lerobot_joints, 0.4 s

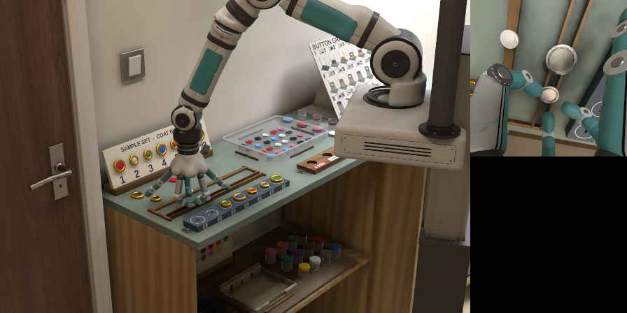R joints -4 57 97 0 25 -113, 588 37 25, 0 0 -100, -45 89 0, 35, tips 0 -26 132, 111 -36 131, 15 20 132, -15 20 132, -113 -37 129. Torso joints 850. Base. Camera -89 1738 955, 28 -87 -40, -95 -30 -1
{"j1.pos": -3.9, "j2.pos": 57.2, "j3.pos": 97.3, "j4.pos": 0.2, "j5.pos": 25.5, "j6.pos": -113.3, "grip.pos": 22, "thumb_x.pos": 0.0, "thumb_y.pos": -25.6, "thumb_z.pos": 132.4, "index_x.pos": 111.2, "index_y.pos": -36.0, "index_z.pos": 130.8, "middle_x.pos": 15.0, "middle_y.pos": 20.4, "middle_z.pos": 132.4, "ring_x.pos": -14.9, "ring_y.pos": 20.4, "ring_z.pos": 132.1, "little_x.pos": -112.6, "little_y.pos": -36.8, "little_z.pos": 129.4, "t1.pos": 850.3, "forward.pos": 0.0, "left.pos": 0.0, "turn_left.pos": 0.0}

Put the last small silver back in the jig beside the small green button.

{"j1.pos": -3.9, "j2.pos": 59.3, "j3.pos": 96.2, "j4.pos": 0.2, "j5.pos": 24.5, "j6.pos": -113.2, "grip.pos": 20, "thumb_x.pos": 0.0, "thumb_y.pos": -22.8, "thumb_z.pos": 132.4, "index_x.pos": 112.7, "index_y.pos": -36.5, "index_z.pos": 129.3, "middle_x.pos": 13.2, "middle_y.pos": 18.1, "middle_z.pos": 132.4, "ring_x.pos": -13.4, "ring_y.pos": 18.2, "ring_z.pos": 132.1, "little_x.pos": -112.4, "little_y.pos": -36.4, "little_z.pos": 129.0, "t1.pos": 850.3, "forward.pos": 0.1, "left.pos": -0.1, "turn_left.pos": 0.0}
